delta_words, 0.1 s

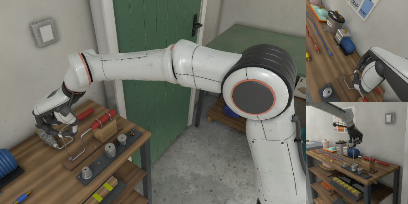R -313 549 521, 0 100 1, -98 0 18, 2, tips 25 49 154, 26 80 156, 9 64 89, -14 61 79, -31 59 72. Camera 696, -1 62 78, 100 2 0

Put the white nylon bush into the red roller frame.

R down 8 tipnear 2 close 2t500503498i500496498m500500500r500500500l501500500
